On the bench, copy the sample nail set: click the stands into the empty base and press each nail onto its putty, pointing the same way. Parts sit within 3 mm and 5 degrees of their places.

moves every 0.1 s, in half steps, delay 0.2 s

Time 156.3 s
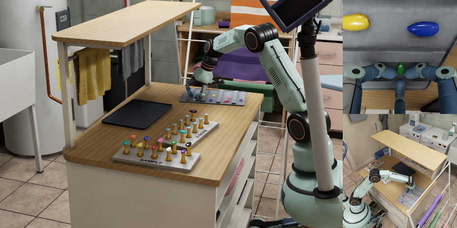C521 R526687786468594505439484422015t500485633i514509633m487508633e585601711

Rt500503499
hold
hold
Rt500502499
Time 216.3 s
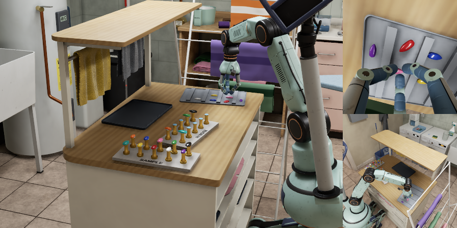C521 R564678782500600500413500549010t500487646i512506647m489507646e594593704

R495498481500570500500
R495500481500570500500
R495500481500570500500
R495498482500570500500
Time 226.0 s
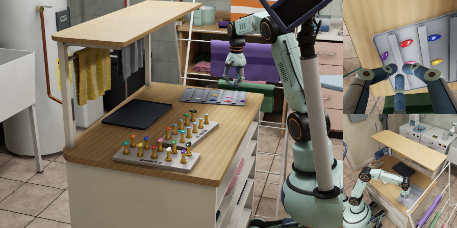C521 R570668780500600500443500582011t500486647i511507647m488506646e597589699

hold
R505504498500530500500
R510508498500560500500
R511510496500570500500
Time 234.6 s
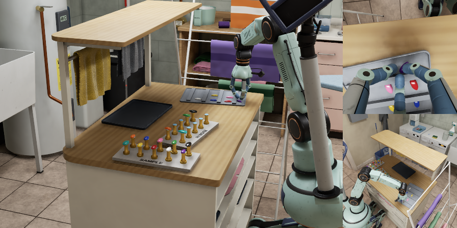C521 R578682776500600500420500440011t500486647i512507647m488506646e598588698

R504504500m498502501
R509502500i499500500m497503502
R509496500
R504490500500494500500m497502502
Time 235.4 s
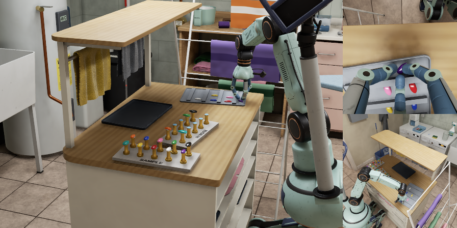C521 R579682776499600500428500431012t500486647i511507647m486509648e599588698

R498500499500408500500m501499500
R494500498501416498500
R494508498501448498500
R498516499
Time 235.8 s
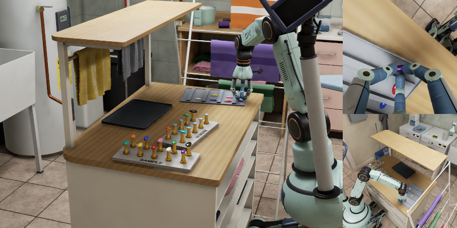C521 R578682775500600500488500401012t500486647i512507647m487508647e598588698

R500512500500498500500
R500504500500504500500
R504500500499526502500
R506500501499550502500m499500499
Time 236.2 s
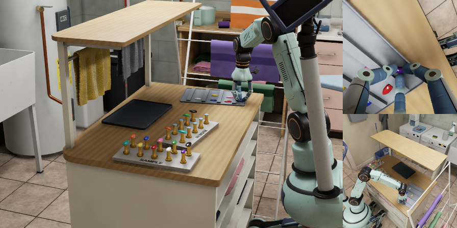C521 R578684775501600500511500401011t500486647i512507647m489507647e598588698

R504500500500560500500
R503500497500562500500m499500500
R503500497500564500500i500501501m500500501
R504500500500564500500
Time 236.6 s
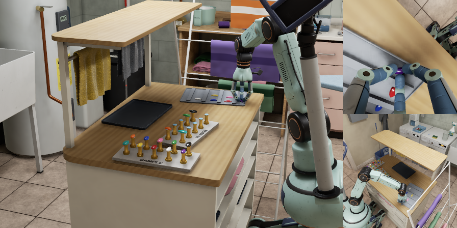C521 R579684775500600500480500402011t500486647i512506646m488507646e598588698

R502500501500562500500
R498500499500562500500m501500500
R496500498500562500500
R496500498500562500500m501500499
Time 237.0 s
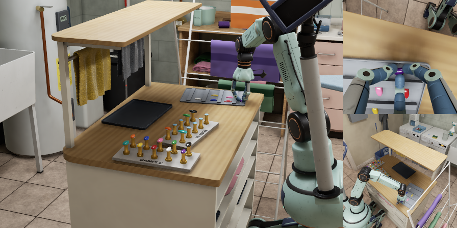C521 R579684775500600500437500423011t500486647i512507647m488507647e598588698

R496500498500564500500t500500499i500499499
R496500498500562500500m499500500
R496502498500564500500m499500500
R494502498498564499500
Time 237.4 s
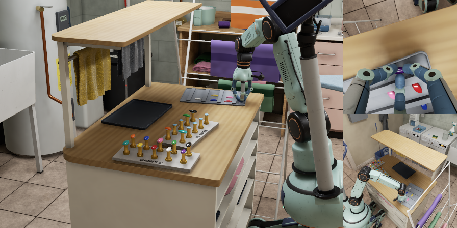C521 R578684775499600500408500461010t500487647i512507647m489507646e598588697

R496500498498562499500
R498500499500562500500
R500500496500562500500
R502500496500562500500
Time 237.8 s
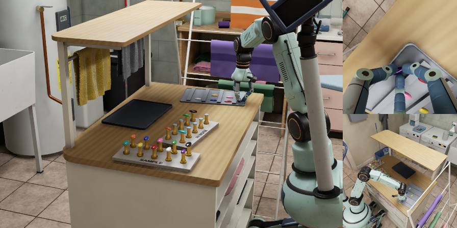C521 R578684774500600500400500508011t500487646i512506646m488507646e598588697

R503500497500562500500
R504500495500562500500
R504498495500562500500
R503500497500558500500
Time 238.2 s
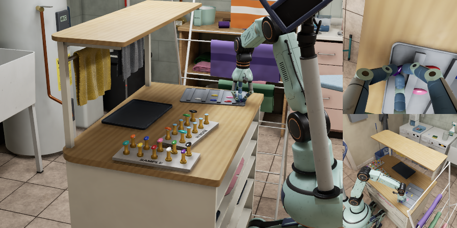C521 R578684773500600500415500553011t500487646i512506646m488507646e598588697

R503500499500536500500
Rt500500501
R500494500500502500500
R500488500t500499501
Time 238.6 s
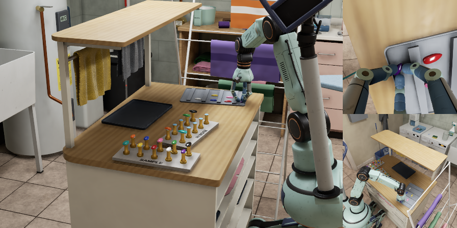C521 R579684773500600500442500581011t500487646i512506646m488507646e599587696

R500482500
R498476499
R489462506
R478452515
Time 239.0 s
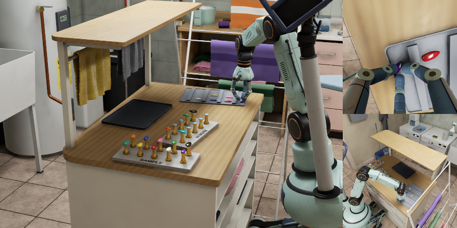C521 R579682773499600500443500582011t500486647i512506646m488507646e599587695

R470456520
R466462522
R472470519
R479476513
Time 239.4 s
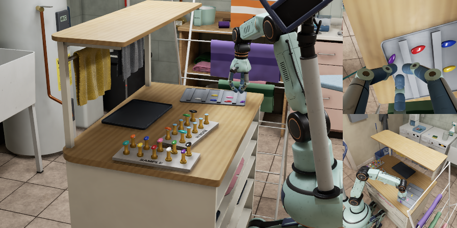C521 R575674775500600500443500582011t500486647i512506646m488507646e598587695

R489488506
hold
hold
hold
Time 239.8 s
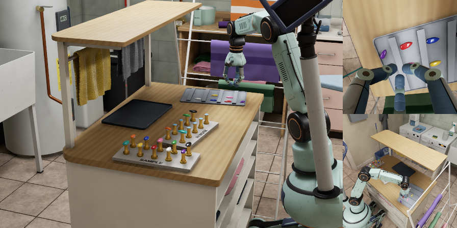C521 R570668778500600500443500582011t500486647i512506646m488507646e597588698

R505504498500528500500
R508508497500558500500
R509510495500568500500
R511512494500570500500
R511512494500568500500
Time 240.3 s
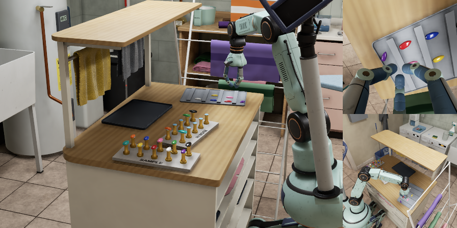C521 R571668778500600500461500592011t500486647i512506646m488507646e597588697

R511512494500568500500
R511512494498568499500
R511512494500568500500
R511512494501568498500
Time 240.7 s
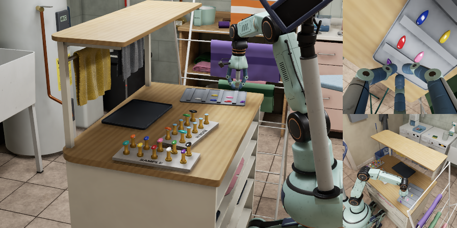C521 R573671777499600500506500600011t500486647i512506646m488507646e598587696

R511510494501568498500
R511512494500566500500
R511512494500568500500
R511510496500568500500
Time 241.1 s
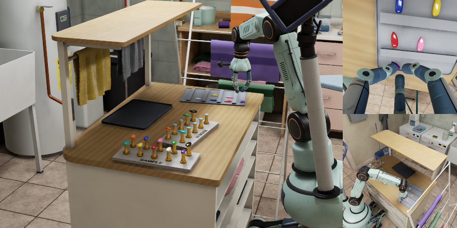C521 R575674775500600500561500579011t500486647i512506646m488507646e599587695

R511510496500568500500
R509512495500568500500
R509510495500566500500
R506506496500538500500
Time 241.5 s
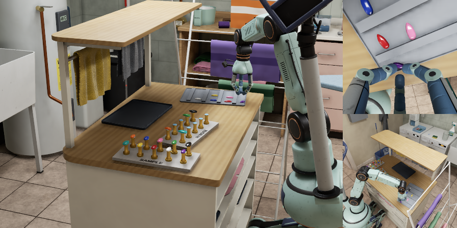C521 R578676774500600500592500539011t500486647i512506646m488507646e599587695

R503502499500514500500
hold
R500500500
R500502500
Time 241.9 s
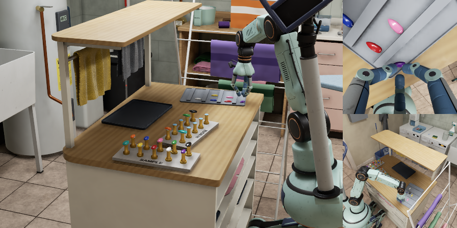C521 R579678773500600500600500509011t500486647i512506646m488507646e599586694

R500512500500498500500
R498522499500496500500
R498524499500496500500
R498522499500496500500
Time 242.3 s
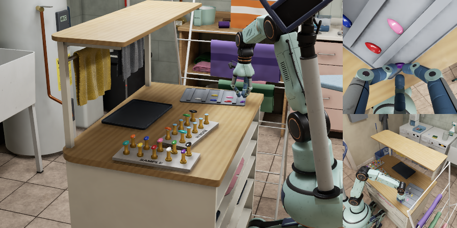C521 R579679773500600500600500509011t500486647i512506646m488507646e599586695

R498516499
R500512500
R500508500
R500502500500496500500
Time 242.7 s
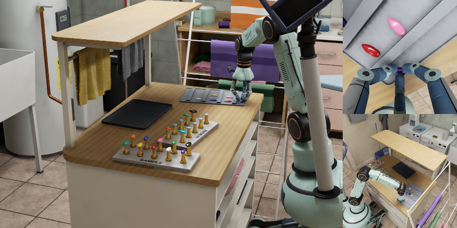C521 R579684773500600500599500512011t500486647i512506646m488507646e599587696

R498500499500474500500m500500501
R498500499500450500500
R496500500500440500500
R496502500500440500500m500501500
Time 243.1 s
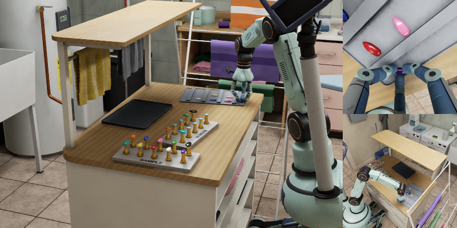C521 R579684773500600500598500520011t500486647i512506646m488506646e598587696

R496502500500438500500
R496500500500438500500
R498500499500440500500
R501500498500438500500
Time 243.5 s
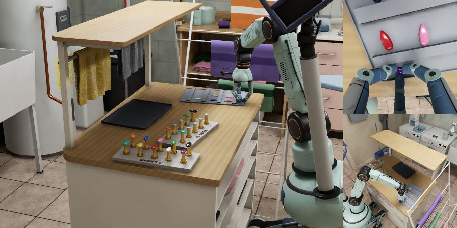C521 R578684773500600500575500566011t500486647i512506646m488507647e598588696

R503500499500438500500
R505500498500438500500
R505500498500438500500
R503498497500438500500
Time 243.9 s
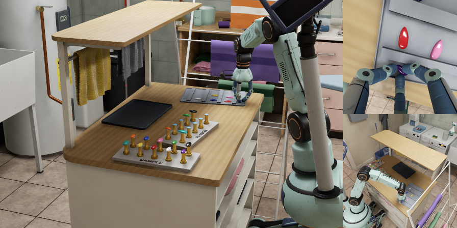C521 R578684773500600500542500591011t500486647i512506646m488507647e598587696

R503500497500440500500m499500501
R503500497500438500500
R501500498500438500500
R501502498500440500500m498501500
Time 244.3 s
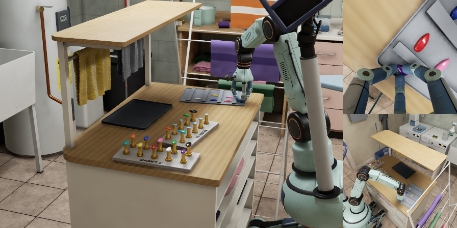C521 R579684772500600500496500600011t500486647i512506646m489507646e599587695

R499500497500440500500
R496498498500438500500t500501500m500501500
R496500498498438499500t500501499m501500500
R496500498498438499500
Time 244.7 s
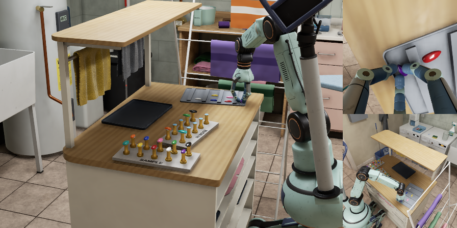C521 R579684772500600501447500585012t500486647i512506646m487507647e599587695

R496500500500438500500
R496500500499444502500t500499501
R496502498500464500500t500499501
R498500499
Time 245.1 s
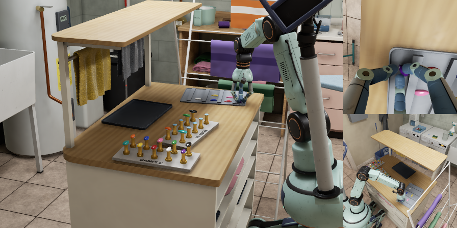C521 R578684772500600500414500551011t500487646i512506646m488507647e598587695

R500494500
R500488500i499501501m501501500
R500482500
R499476502
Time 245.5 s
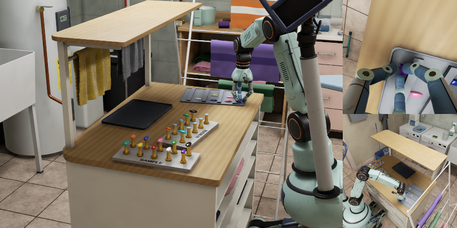C521 R577684771500600500409500542011t500486647i512506646m488507647e598587695

R490464509
R478454515i500500499
R470454520
R469462521
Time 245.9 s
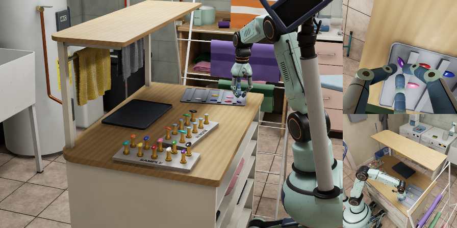C521 R576677773500600500409500542011t500486647i511507647m489507647e599586694

R472470519i501500500
R478476515
R491488507
hold
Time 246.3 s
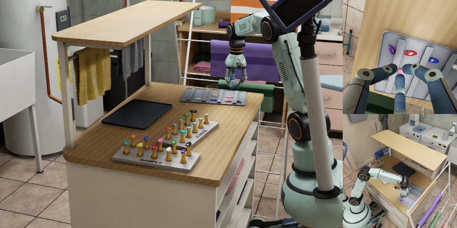C521 R570669777500600500409500542011t500486647i511507646m489507647e597588696

R500500500
hold
R497500501500502500500t500490499i503501493m497501492
R488496502499516497500t500486494i505503486m495503486
R479494504500532496500t500484487
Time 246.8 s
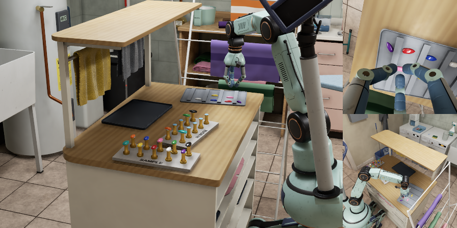C521 R569668777500600500409500542011t500486647i512507646m489507647e597588697

R471498503499546493500t500489487
R466504503500558489500t500497491m497501498
R462508503501564487500t500502497
R457512503503564488500t500504499
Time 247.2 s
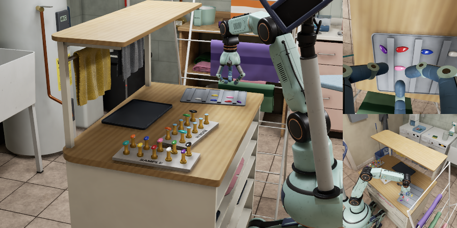C521 R564667778504600499424504565029t500469634i516509633m484510633e595590699

R456514505505562489500t500506500
R453518504505562489500t500507500
R453520504506562487500t500503500
R452520505508562486500t500503498i497498498m503498498
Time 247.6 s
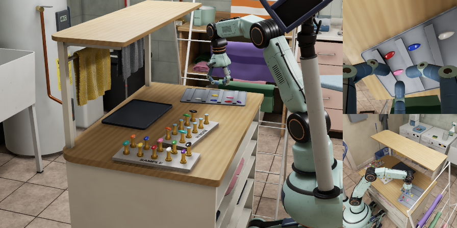C521 R555670779513599497464507593026t500475633i517510632m483509633e589595705

R450522505510564487500t500503500i500499500m500501500
R453522504510562487500t500502499i498498499m502499499
R455522502512562488500t500504499i496498498m504498498
R459522504513562486500t500501501i501501501m499501501
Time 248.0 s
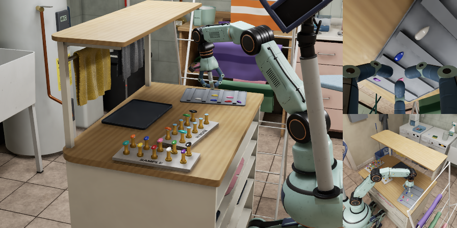C521 R544674779521598495511503599022t500479632i515509632m485509632e582603711

R462520503513562484500m498501501
R466520503515558485500t500499501
R473520501513542490500
R480516502507524494500
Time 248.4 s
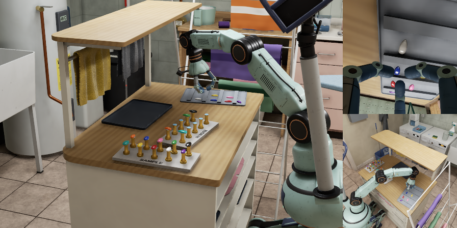C521 R536678780529595493554490583021t500481633i516509632m484509632e574614717

R488510502
R497504501500502500500
hold
hold
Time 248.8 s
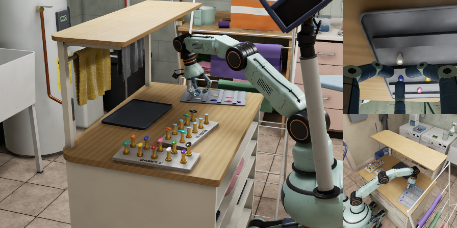C521 R532681780532594492566484573022t500480633i516509633m484509632e569621720

R500512500
R502522501
R502524501
R503522499
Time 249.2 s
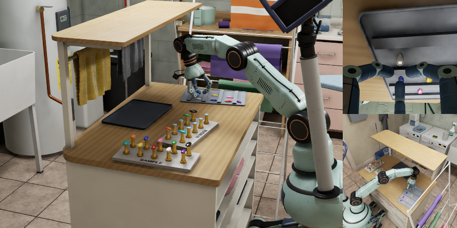C521 R532682780532595492567484573022t500480633i516509633m484509632e569621720

R501518498
R500512500
hold
hold
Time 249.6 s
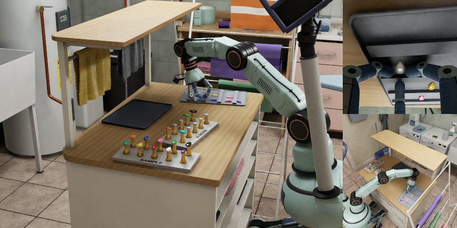C521 R533687780532595492567484573022t500480632i516509633m484509632e569621720

Rt500505500i496498500m504498500
hold
Rt500505500i496497500m504497500
Rt500499500i500499500m501500500
Rt500501498i497497497m502499498
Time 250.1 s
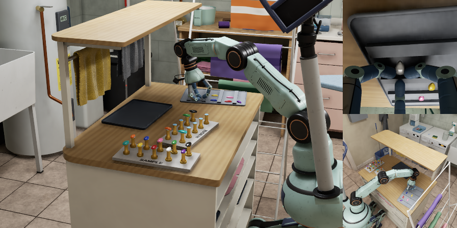C521 R533687780531595492567484573017t500484632i514508632m485509632e569621720

R500504500m502499498
Rt500503499m503498499
Rm501499500
Ri498496498
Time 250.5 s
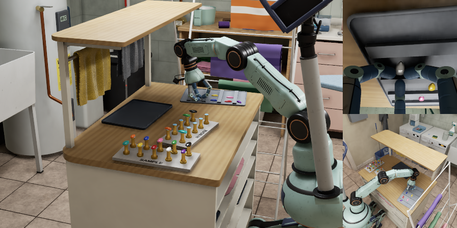C521 R533687780532595492567484573015t500484632i513509632m488507631e569621720

hold
R500500500m501499500
R500496500
R500492500i499496499m501500500
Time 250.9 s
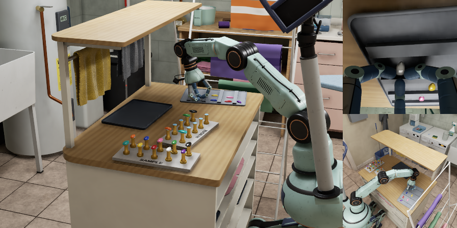C521 R533687780531595492567484573013t500484632i512509632m489506631e569621720

R499486502
R501480498m499501500
R500474480
R499468458500502500500
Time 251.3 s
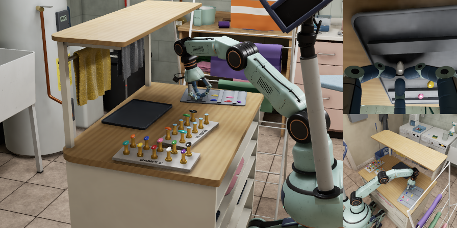C521 R532685780531595492566484573013t500484633i513509633m490506631e569621720

R498464434500506500500
R496466413500510500500
R496470403500510500500
R497476401500508500500
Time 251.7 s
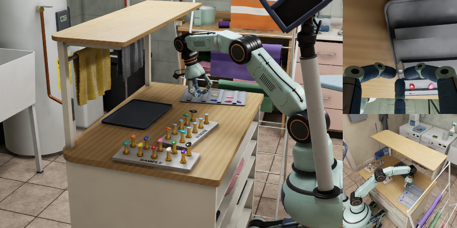C521 R532679772531595492568484572014t500484633i513508633m489507631e571613713

R495478400500508500500
R496480398500508500500
R497482396498508499500t500503498i498496498m501499500
R496484398498508499500
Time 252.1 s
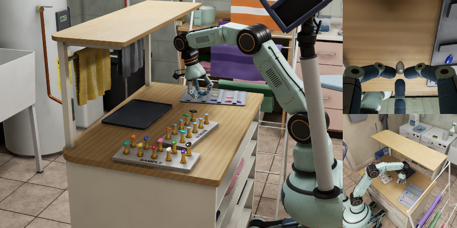C521 R532673747530595490573483566014t500484633i513508633m488507631e576599699

R495486400498508499500
R497486396497508501500
R496488398497508501500
R496490398498508499500
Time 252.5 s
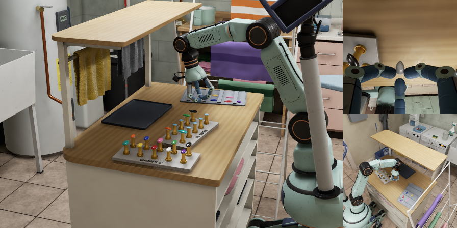C521 R531670724530595488577483562013t500484633i513508633m489506631e582591687

R496494403498508499500
R496496413500508500500
R498498425500508500500
R497502436498508499500
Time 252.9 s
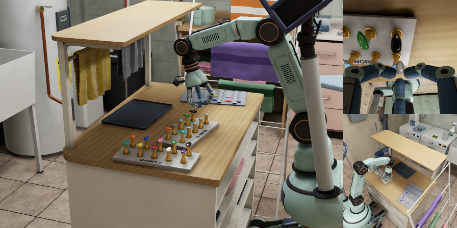C521 R531668702529595486580484557013t500484633i513508633m489506631e588586678

R498506454
R499508467t500502498m499500500
R499504482
hold
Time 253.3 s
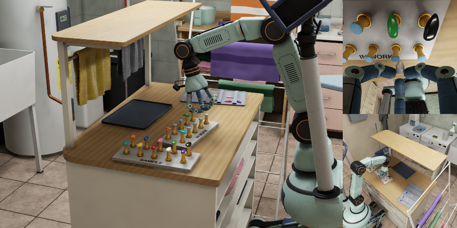C521 R530669689529595485582483554013t500484633i513508633m489506631e591584675

hold
hold
R500512500499498502500
R500522500
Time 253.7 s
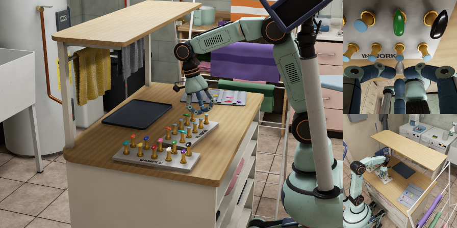C521 R530669688529595485583483554014t500484632i513508633m489506631e592584674

R500522500500498500500
R500516500500496500500
R500512500
R500510500
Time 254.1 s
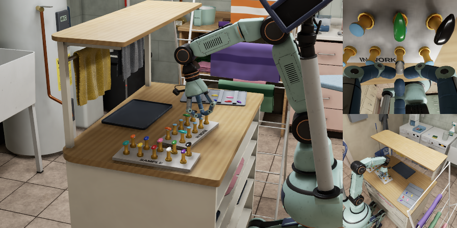C521 R530673688529595485582484555014t500484632i513508633m489506631e591585675

R500508500
R500508500
hold
hold
